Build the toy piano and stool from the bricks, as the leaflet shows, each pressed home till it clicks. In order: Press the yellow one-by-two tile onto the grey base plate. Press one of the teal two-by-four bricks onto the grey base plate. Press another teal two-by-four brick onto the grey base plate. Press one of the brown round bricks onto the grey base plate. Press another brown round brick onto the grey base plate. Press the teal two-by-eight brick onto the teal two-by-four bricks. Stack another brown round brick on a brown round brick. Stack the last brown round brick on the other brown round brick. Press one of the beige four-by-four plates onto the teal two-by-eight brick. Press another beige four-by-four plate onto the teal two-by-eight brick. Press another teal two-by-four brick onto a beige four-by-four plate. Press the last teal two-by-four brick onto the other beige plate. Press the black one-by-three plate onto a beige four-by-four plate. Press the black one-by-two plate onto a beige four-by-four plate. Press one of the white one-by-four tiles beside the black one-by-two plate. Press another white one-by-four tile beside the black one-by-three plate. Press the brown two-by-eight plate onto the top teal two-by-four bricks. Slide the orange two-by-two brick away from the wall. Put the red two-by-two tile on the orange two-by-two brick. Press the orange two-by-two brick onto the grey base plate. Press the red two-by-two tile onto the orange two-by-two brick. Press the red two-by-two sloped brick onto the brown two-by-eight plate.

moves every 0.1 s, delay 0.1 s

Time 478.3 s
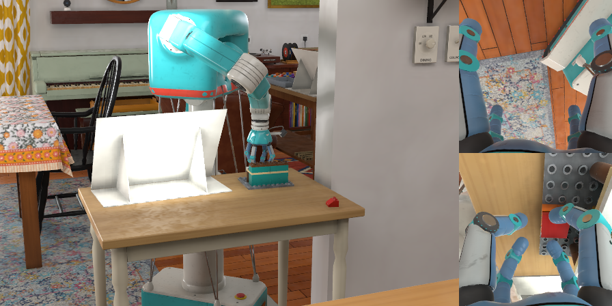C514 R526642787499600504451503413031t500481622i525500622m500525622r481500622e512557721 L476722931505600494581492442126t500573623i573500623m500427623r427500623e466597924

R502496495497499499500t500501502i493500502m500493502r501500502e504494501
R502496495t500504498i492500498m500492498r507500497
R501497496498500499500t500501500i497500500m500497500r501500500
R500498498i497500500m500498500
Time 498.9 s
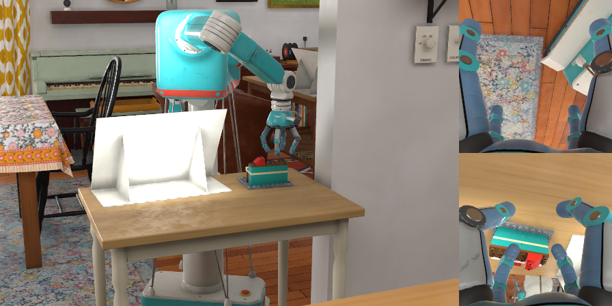C514 R539617731500600500404500528060t500463623i537500623m500537623r463500623e492525692 L456722928506600495592492461126t500573623i573500623m500427623r427500623e448597920

hold
hold
hold
hold
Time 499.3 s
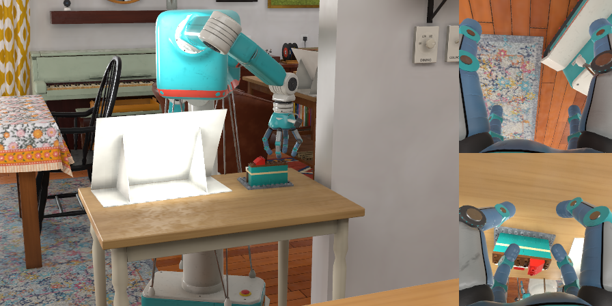C514 R540618729500600500405500532060t500463623i537500623m500537623r463500623e492526692 L456722928506600495592492461126t500573623i573500623m500427623r427500623e448597920

hold
hold
hold
hold
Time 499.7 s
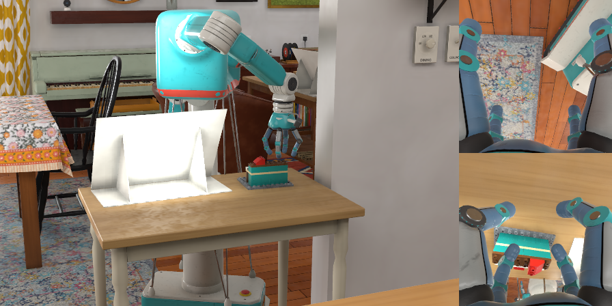C514 R540618729500600500405500531060t500463623i537500623m500537623r463500623e492526692 L456722928506600495592492461126t500573623i573500623m500427623r427500623e448597920

hold
hold
hold
hold
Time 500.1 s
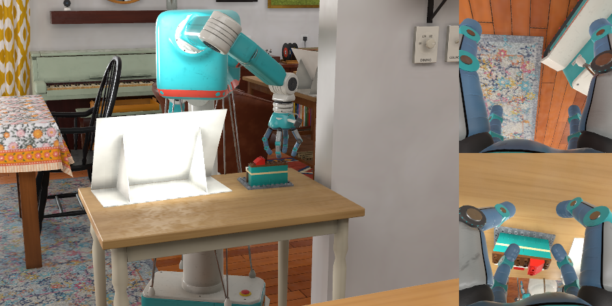C514 R540618729500600500405500531060t500463623i537500623m500537623r463500623e492526692 L456722928506600495592492461126t500573623i573500623m500427623r427500623e448597920

hold
hold
hold
hold
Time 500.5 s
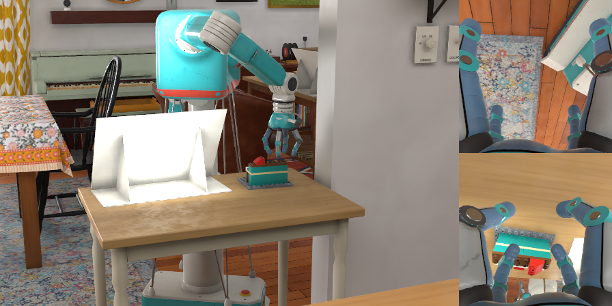C514 R540618729500600500405500531060t500463623i537500623m500537623r463500623e492526692 L456722928506600495592492461126t500573623i573500623m500427623r427500623e448597920

done
